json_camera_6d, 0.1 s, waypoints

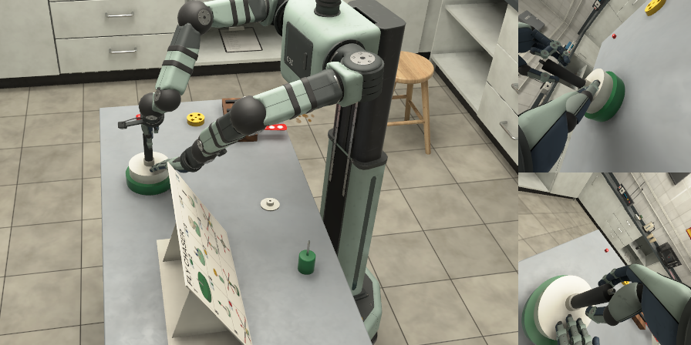R -319 -93 1970, -3 79 61, -20 -60 77, 37, tips 13 14 104, 20 63 105, 5 64 105, -8 34 55. L -232 30 1976, -8 77 63, 81 42 -41, 25, tips 47 -87 62, 23 -120 81, 4 -129 85, -15 -122 82. Base. Camera 1292, 4 -79 -61
{"right": {"position": [-0.319, -0.093, 1.970], "rotation": [-0.979, 0.103, -0.178, -0.204, -0.605, 0.770], "gripper": 0.037, "thumb": [0.013, 0.014, 0.104], "index": [0.020, 0.063, 0.105], "middle": [0.005, 0.064, 0.105], "ring": [-0.008, 0.034, 0.055]}, "left": {"position": [-0.232, 0.030, 1.976], "rotation": [0.581, -0.475, 0.661, 0.809, 0.422, -0.408], "gripper": 0.025, "thumb": [0.047, -0.087, 0.062], "index": [0.023, -0.120, 0.081], "middle": [0.004, -0.129, 0.085], "ring": [-0.015, -0.122, 0.082]}, "base": [0.000, 0.000, 0.000]}

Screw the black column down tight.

{"right": {"position": [-0.320, -0.092, 1.970], "rotation": [-0.979, 0.107, -0.174, -0.203, -0.604, 0.771], "gripper": 0.037, "thumb": [0.013, 0.015, 0.104], "index": [0.021, 0.063, 0.105], "middle": [0.005, 0.063, 0.105], "ring": [-0.008, 0.034, 0.055]}, "left": {"position": [-0.229, 0.038, 1.978], "rotation": [0.583, -0.477, 0.658, 0.812, 0.384, -0.440], "gripper": 0.010, "thumb": [0.048, -0.087, 0.062], "index": [0.022, -0.120, 0.081], "middle": [0.003, -0.111, 0.100], "ring": [-0.015, -0.121, 0.083]}, "base": [0.001, 0.000, 0.000]}
